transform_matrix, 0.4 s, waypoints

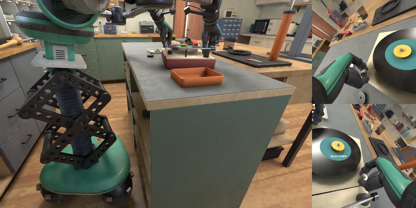R 614 -271 931, -2 1 -100, 85 52 -1, 13, tips 19 33 124, 24 57 125, 7 65 126, -10 41 57, -21 41 53. L 537 -26 937, -1 1 -100, -92 -40 0, 16, tips 14 -30 124, 23 -59 125, 5 -63 125, -10 -43 55, -22 -42 50. Base. Camera 18 -861 1057, 42 78 -47, 88 -47 1
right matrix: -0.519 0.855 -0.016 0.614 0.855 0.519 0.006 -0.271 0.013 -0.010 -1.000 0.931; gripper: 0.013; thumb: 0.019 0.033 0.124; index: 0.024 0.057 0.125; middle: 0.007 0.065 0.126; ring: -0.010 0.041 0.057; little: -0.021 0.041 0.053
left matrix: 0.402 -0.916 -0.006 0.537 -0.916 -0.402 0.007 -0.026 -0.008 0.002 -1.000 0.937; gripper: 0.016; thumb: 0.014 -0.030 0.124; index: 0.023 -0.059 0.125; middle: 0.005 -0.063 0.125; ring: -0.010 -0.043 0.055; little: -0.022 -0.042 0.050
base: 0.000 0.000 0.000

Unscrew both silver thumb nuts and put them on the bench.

right matrix: -0.529 0.849 -0.008 0.615 0.849 0.529 0.006 -0.275 0.010 -0.003 -1.000 0.937; gripper: 0.000; thumb: 0.016 0.057 0.114; index: 0.022 0.047 0.121; middle: 0.005 0.048 0.119; ring: -0.010 0.043 0.056; little: -0.022 0.042 0.051
left matrix: 0.402 -0.916 -0.007 0.537 -0.916 -0.402 0.008 -0.027 -0.010 0.003 -1.000 0.936; gripper: 0.001; thumb: 0.017 -0.054 0.115; index: 0.021 -0.046 0.120; middle: 0.005 -0.049 0.119; ring: -0.011 -0.044 0.055
